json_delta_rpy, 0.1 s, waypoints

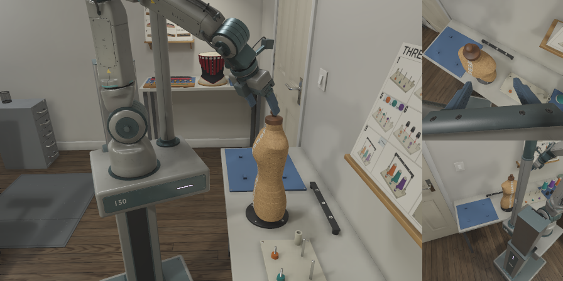R 268 341 464, -13 52 -84, 97 24 0, 80. Base. Camera 966 -104 740, -84 35 -42, 39 92 -2

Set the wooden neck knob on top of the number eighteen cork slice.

{"arm": {"position": {"x": 2.1, "y": -1.5, "z": -0.6}, "rotation": {"roll": -0.3, "pitch": -0.1, "yaw": 0.1}}, "base": {"forward": 0.1, "left": 0.0, "turn_left": 0.0}}
